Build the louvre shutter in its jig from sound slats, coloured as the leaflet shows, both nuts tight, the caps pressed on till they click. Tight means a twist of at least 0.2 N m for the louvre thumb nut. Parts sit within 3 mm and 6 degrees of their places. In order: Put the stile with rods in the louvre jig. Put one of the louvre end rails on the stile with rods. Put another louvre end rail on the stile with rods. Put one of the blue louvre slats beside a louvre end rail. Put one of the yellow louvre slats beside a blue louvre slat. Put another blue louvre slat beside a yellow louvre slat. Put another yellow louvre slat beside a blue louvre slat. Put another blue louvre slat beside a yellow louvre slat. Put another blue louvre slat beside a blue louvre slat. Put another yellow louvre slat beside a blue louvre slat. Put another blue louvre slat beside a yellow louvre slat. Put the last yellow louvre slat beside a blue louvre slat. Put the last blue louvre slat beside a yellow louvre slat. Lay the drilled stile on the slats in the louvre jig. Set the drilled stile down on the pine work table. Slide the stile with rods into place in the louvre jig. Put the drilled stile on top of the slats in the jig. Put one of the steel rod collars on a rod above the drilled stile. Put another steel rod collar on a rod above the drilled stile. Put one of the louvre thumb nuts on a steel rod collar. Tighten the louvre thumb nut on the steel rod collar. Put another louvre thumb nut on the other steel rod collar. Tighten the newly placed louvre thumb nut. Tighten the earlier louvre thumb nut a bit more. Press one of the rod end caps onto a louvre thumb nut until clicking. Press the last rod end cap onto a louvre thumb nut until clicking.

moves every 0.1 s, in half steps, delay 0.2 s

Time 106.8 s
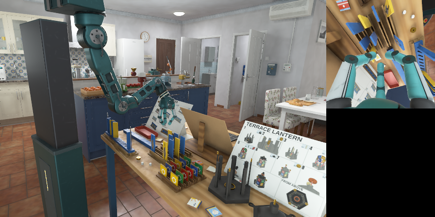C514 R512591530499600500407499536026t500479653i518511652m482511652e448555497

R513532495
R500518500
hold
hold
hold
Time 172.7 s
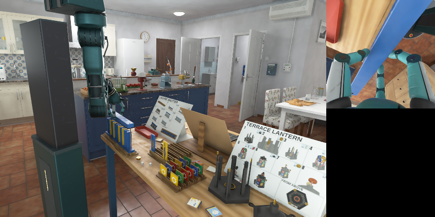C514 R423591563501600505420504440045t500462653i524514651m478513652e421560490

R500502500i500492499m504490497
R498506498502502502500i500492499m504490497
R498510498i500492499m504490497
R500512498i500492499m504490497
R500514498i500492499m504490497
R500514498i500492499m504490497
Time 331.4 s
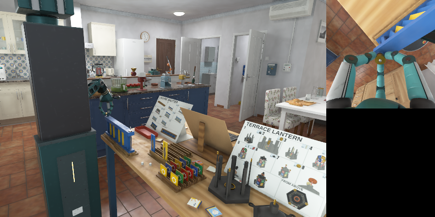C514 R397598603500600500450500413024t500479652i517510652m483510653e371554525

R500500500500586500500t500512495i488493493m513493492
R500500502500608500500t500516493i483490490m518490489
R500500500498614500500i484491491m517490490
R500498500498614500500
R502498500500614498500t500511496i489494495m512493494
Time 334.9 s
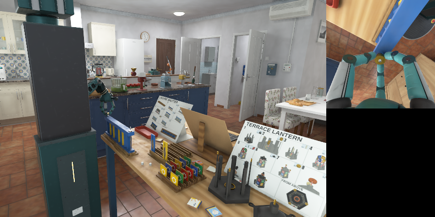C514 R397598603500600499434499425025t500478651i518510652m483510652e371553526

R500500500t500501500
Rt500502500
Rt500499502i501501501m498501501
Rt500502502
Rt500501500i497498499m503498499
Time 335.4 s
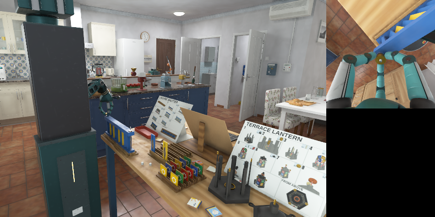C514 R397598603500600500450500413025t500479652i518510652m482510652e371554525

Rt500506497i490494496m510494496
R498502498500508500500t500508495i487493494m513493494
R498500498500546500500t500509496i488493494m512493494
R498500500500586500500i488493494
R500500500500608500500t500509496i487492494m512493494
R500500500500614500500t500510496i486491493m514492493
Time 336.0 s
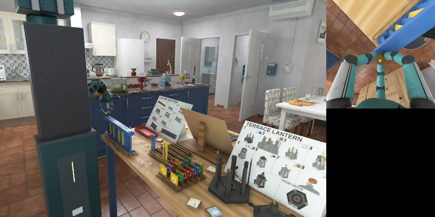C514 R397598603500600500432500426021t500480651i516509652m484509651e370553528

R500500500498614498500t500512495i484490491m516491491
R500500500498614498500t500509496i488493494m512493494
R500500500500614500500t500503499i496497498m504498498
R500500500500598500500t500499500i501500500m499500500
R500500500498522500500t500498500m499501500
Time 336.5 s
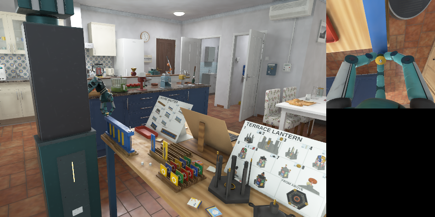C514 R397598603500600500402500520021t500481651i516509652m484509651e370544543

R500500500498438500500t500500499m501500500
R498500500500394500500t500500499m500500499
R498498498502386500500t500499500i501500500m499500500
R500498498502386500500
R502498500502386500500t500498501i498499500m500500501
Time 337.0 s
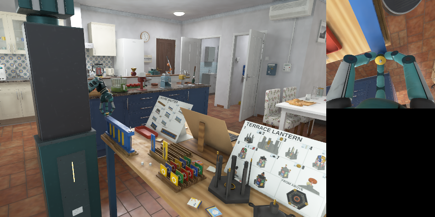C514 R397598603500600499400500498024t500478651i517510652m483510651e369549536

R502500500500386500500i497498501m503498501
R500500502502394500500
R500500502502432500500i501500500m504498500
R502500500502482500500m505497500
R500502498500542500500m505497500
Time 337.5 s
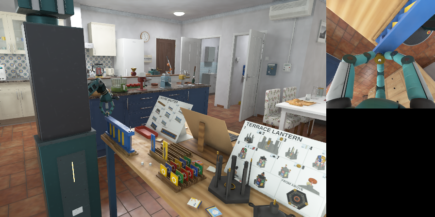C514 R397598603500600499446500416025t500476652i517510654m484509653e371554526

R500502500500588500500t500503499i494496498m504498498
R500500500500610500500t500508497i488493495m509495494
R502500500500614498500t500513494i483490491m514492490
R502500500498614498500t500515494i484491491m516490490
R502498500498614500500t500511496i489493494m512493493
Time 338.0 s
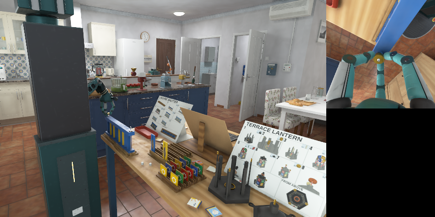C514 R396598603499600500409499459020t500476652i513508652m487508652e369551533

R504498498500614500500t500503499i497498498m504498498
R504496497498600500500t500499500i501500500m499500500
R505496495498522500500t500498500i501501500m499501500
R502498496498438500500t500499500m501500500
R500500496500394500500t500498500m501499499
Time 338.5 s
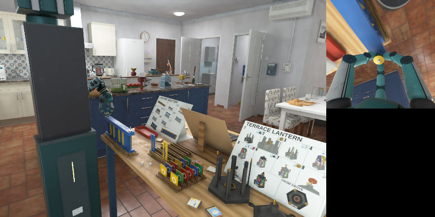C514 R396598603500600500412500548022t500476652i514508652m484509653e371542545

R498500496500384500500i501500499m500500499
R500500496500382500500t500499500
R500500500500384500500t500502500
R502500500502384502500t500503500m501499499
R502500500502392500500
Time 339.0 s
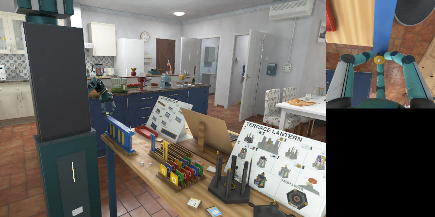C514 R397598603500600499409500459026t500474652i516509651m483510652e370552530

R502498502504430500500i499500500m501500500
R500498502504472500500
R500500502502494500500
hold
hold
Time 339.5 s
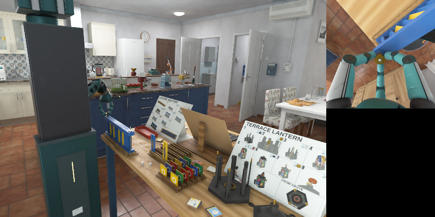C514 R397598603500600500450500414025t500477652i517510652m483510652e371554525

Rt500502500i502501501
Rt500504500m499500500
hold
R502500500500508500500t500502500
R500500500500546500500t500503499i495497498m506497498
R498500500500586500500t500505498i491495496m510494496
R500500500500608500500t500506497i491495496
